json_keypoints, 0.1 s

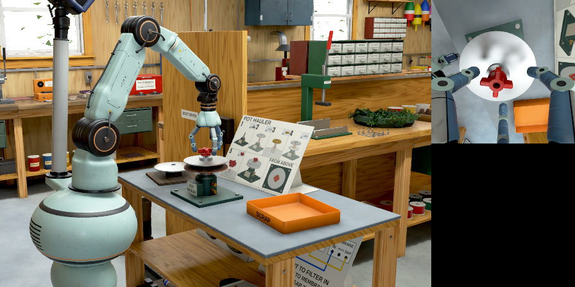R 460 59 190, 0 0 -100, 72 -69 0, 94, tips 0 -54 147, 47 28 147, -48 28 147. Base. Camera -618 -1592 615, 55 81 -20, 83 -56 -1
{"arm": {"points": [459.3, 59.5, 310.3, 418.8, 98.5, 190.0, 500.5, 19.6, 190.6], "thumb": [0.0, -53.9, 146.7], "index": [47.1, 27.5, 146.7], "middle": [-48.3, 28.1, 147.0]}, "base": [0.0, 0.0, 0.000]}

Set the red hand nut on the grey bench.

{"arm": {"points": [450.7, 64.6, 309.8, 415.3, 98.8, 190.0, 485.2, 31.0, 189.7], "thumb": [0.0, -48.4, 146.7], "index": [37.8, 21.7, 146.7], "middle": [-39.0, 22.1, 147.0]}, "base": [0.1, 0.0, 0.000]}
